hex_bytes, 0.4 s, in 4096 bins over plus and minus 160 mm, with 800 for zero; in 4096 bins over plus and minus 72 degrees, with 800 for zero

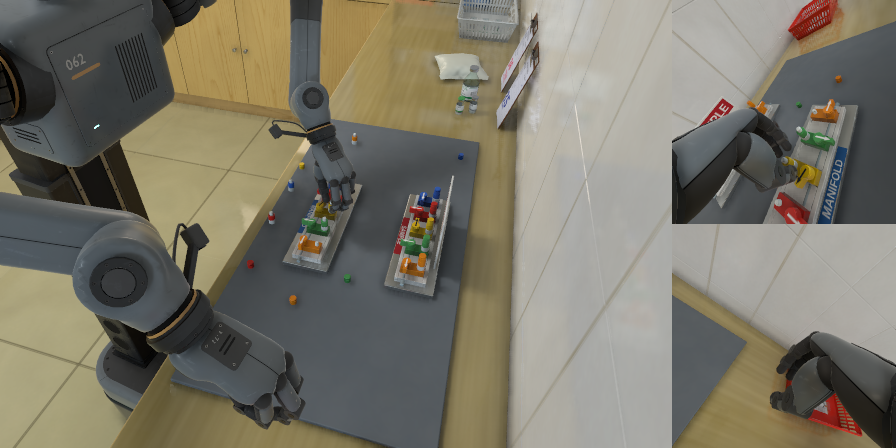R -83 504 248, 1 100 0, 93 -1 -37, 28, tips 17 24 123, 25 68 125, 6 69 124, -13 40 67. L -11 672 779, -1 100 -2, -57 1 82, 22, tips 17 -28 123, 25 -66 124, 6 -66 125, -13 -40 67. Base. Camera 755, 0 69 72, 100 0 0

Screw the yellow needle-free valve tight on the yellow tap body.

800800800800800800B618008008008008008008008008008008008008067F38017FD7FB2B7C45800800800800800800800800800800800800800800800
